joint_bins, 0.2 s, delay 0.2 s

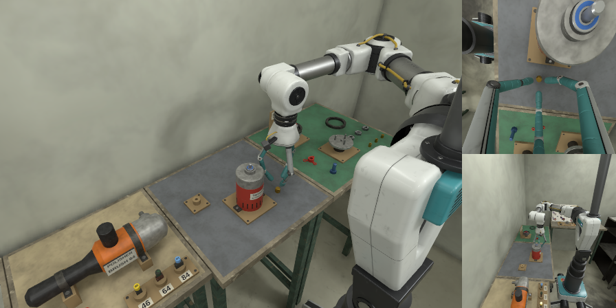R joints 97 40 -93 122 -91 88 -80, 388 -74 57, 0 0 -100, 95 -33 0, 30, tips 0 -21 200, 19 10 199, -19 10 200. Torso joints 273. Camera -57 424 662, 64 -46 -61, -60 -80 -2

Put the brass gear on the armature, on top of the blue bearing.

122 128 125 127 121 124 128 43 128 128 128 128 128 128 128 128 128 128
